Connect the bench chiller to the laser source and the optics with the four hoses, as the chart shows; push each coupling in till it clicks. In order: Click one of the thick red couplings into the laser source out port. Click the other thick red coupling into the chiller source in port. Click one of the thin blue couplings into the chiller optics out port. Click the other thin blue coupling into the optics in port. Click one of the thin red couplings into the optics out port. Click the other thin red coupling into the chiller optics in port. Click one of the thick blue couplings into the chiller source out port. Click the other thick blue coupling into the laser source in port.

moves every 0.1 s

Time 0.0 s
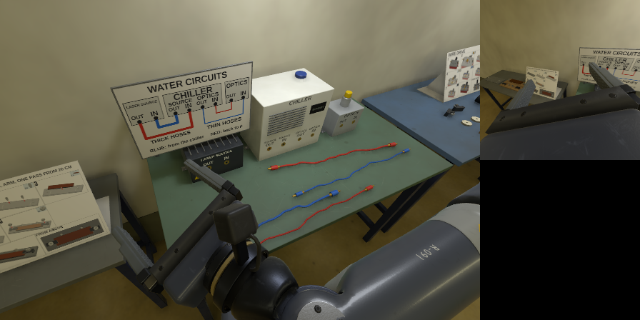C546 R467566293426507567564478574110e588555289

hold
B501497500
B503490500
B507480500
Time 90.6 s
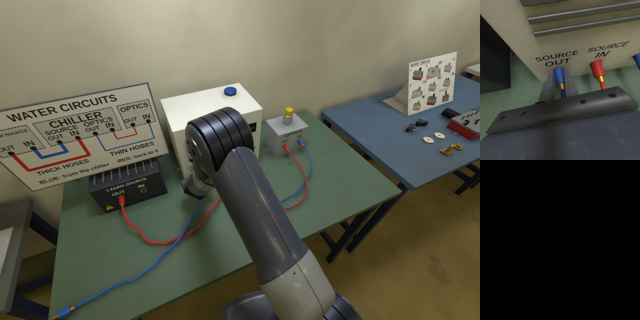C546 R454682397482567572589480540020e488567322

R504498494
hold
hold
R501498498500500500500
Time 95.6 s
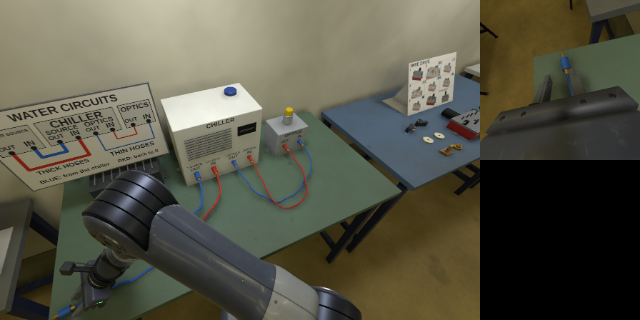C546 R381687285434565463451500587036e459574292

R482506498
R479507497
R480507497
R488509498
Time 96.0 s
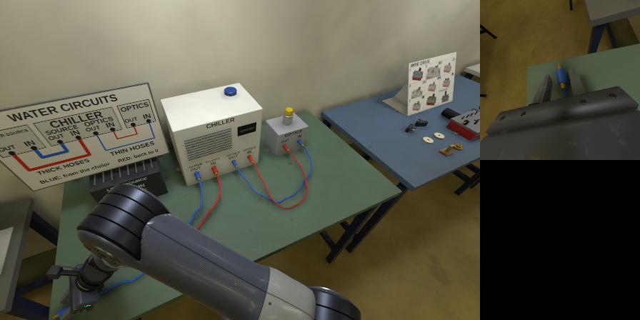C546 R372691284434566463450500587036e455580291

R496510499
R499509499
R499507499
hold
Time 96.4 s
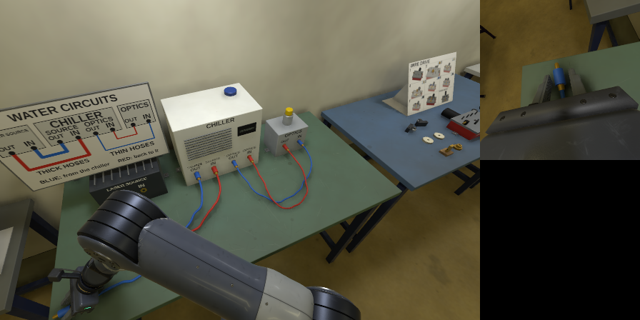C546 R371695284434566463451500587036e453584291

hold
R501500500500500500465
hold
hold
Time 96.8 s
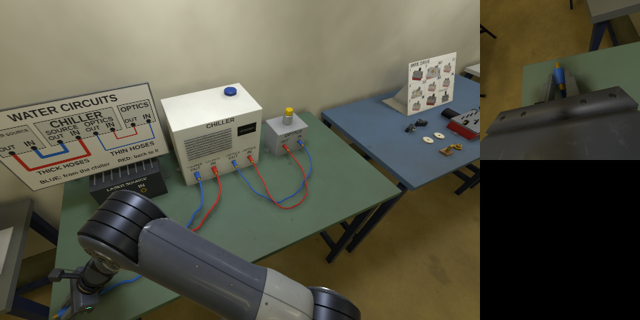C546 R372695284434565462450500587020e453584291

hold
R501498500
R501488500
R501477499
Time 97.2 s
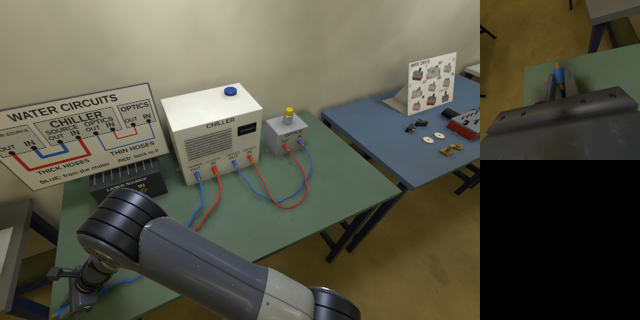C546 R372692284434566463451500587020e454582291

R501467499
R501467499
R501479500
hold
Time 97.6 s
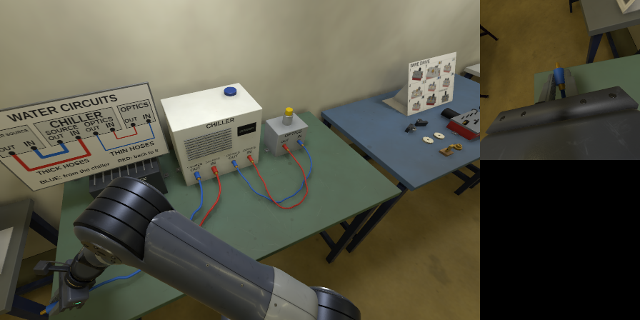C546 R371681284434566463451500587020e458574289

hold
R501499500
hold
R502498500500501500500
R508496502500504498500
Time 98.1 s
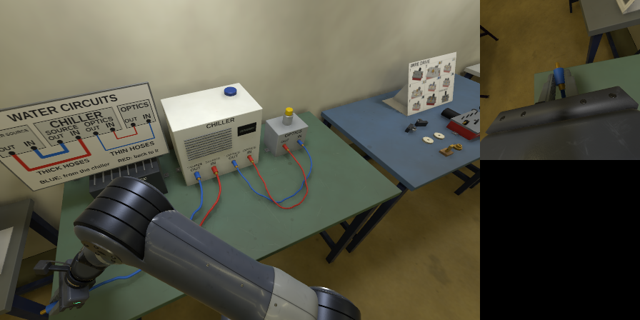C546 R372681284434566463451500587020e458573289

R515493505500507496500
R524489510500511494500
R530488514500515493500
R531489518500517493500
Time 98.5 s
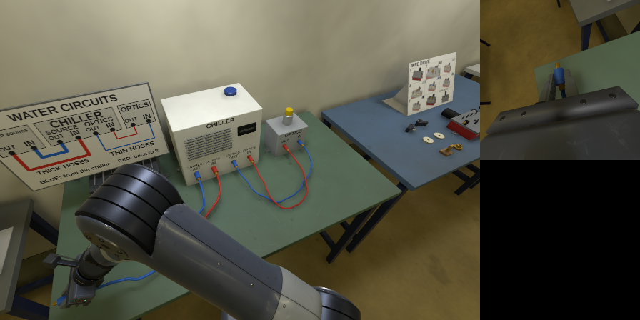C546 R381677288435571474466504594020e464564288

R529491522500518493500
R526493526501518494500
R523494528501518495500
R521496530501518495500
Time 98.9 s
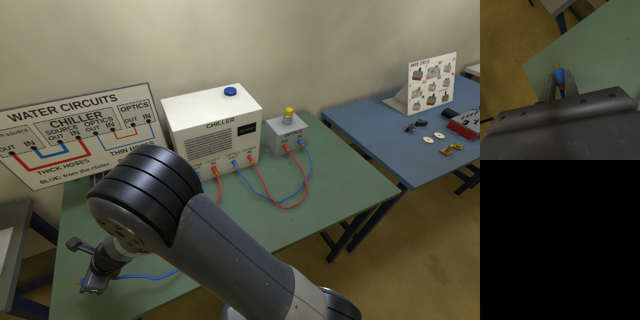C546 R392674299436577492493505600020e471556287

R519498532502518496500
R517500533502518497500
R516501534502518497500
R516501535503519497500
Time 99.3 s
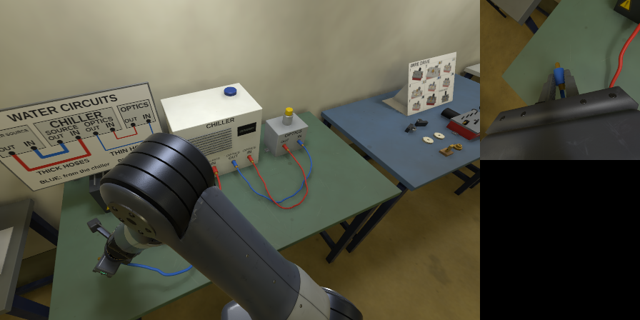C546 R399674314441580511521503598020e475554289

R515501533503519498500
R515501533503518499500
R515501534503519500500
R515500534503519501500
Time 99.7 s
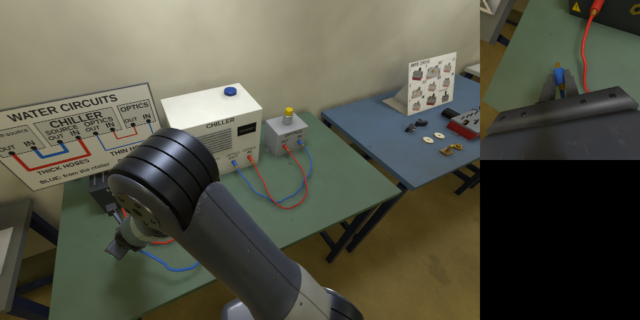C546 R405674329448580530548498588020e476554291

R515501535504519501500
R513502535504518502500
R510503535504518503500
R508504537505518504500
